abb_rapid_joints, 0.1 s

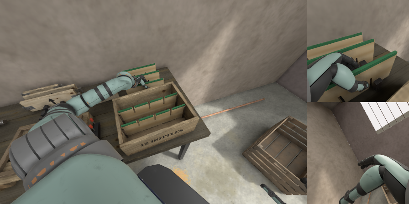R joints -33 12 -10 139 25 -5 57, 343 -189 949, 71 70 -12, 70 -66 27, 81, tips 13 -10 103, 18 89 104, 3 90 105. L joints -1 61 1 106 53 -56 101, 482 460 865, 43 -43 -80, -63 -77 7, 29, tips 12 -19 105, 18 -60 105, 3 -60 105. Torso joints 248. Base. Head 40 46. Camera 114 54 1368, 44 45 -78, 64 -76 -8
T_ROB_R: MoveAbsJ [-32.6,12.0,-10.3,138.6,25.3,-5.3,57.1], vmax, fine, tool0;
T_ROB_R: g_MoveTo 80.6;
T_ROB_R: Set_thumb [12.6,-10.3,103.3];
T_ROB_R: Set_index [17.8,89.0,104.3];
T_ROB_R: Set_middle [3.4,89.6,105.3];
T_ROB_L: MoveAbsJ [-1.2,61.1,1.3,105.8,53.3,-56.3,100.8], vmax, fine, tool0;
T_ROB_L: g_MoveTo 28.6;
T_ROB_L: Set_thumb [12.4,-18.5,104.9];
T_ROB_L: Set_index [18.2,-59.7,105.3];
T_ROB_L: Set_middle [3.4,-59.8,105.0];
Set_torso [247.9];
Set_base [0.0,0.0,0.0];
Set_head [40.1,45.8];

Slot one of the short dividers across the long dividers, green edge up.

T_ROB_L: MoveAbsJ [-1.2,60.8,1.2,105.6,53.0,-56.2,100.7], vmax, fine, tool0;
T_ROB_L: g_MoveTo 28.5;
T_ROB_L: Set_thumb [12.3,-18.1,104.9];
T_ROB_L: Set_middle [3.4,-60.0,105.1];
Set_base [-0.2,-0.1,0.0];
